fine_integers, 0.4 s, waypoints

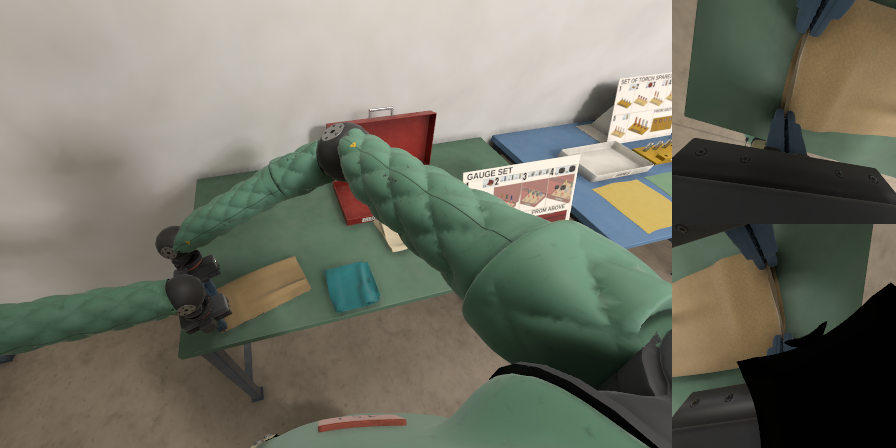R 611 245 17, -26 -16 -95, -23 97 -10, 2. L 507 220 14, 2 -10 -99, 22 -97 10, 2. Base. Head -14 49. Camera 139 -13 795, 63 -17 -76, -25 -97 1
61063,24456,1650,3076,-28341,1932,215,50655,22046,1424,30206,3454,179,247,0,0,0,-2490,8491

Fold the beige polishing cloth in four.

61110,24660,2004,2981,-28354,2501,188,50640,22299,1890,29913,3414,219,153,-4,12,2,-2490,8489
